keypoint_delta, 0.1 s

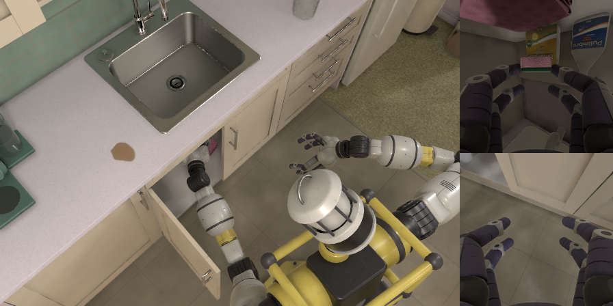R 403 1929 998, -63 74 23, 34 0 94, 125, tips 29 -75 235, 29 75 235, -29 75 235, -29 -75 234. L -161 1956 1158, -17 22 96, -99 -4 -17, 67, tips 29 46 235, 29 -47 235, -29 -44 234, -29 44 234. Camera 2141, 2 89 46, 100 -2 0

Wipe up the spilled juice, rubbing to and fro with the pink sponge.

R499500500500500496503500504t500499500i500500500m500500500r500500500 L490495456512502501482497498t500497499i500503499m500501500r500500500
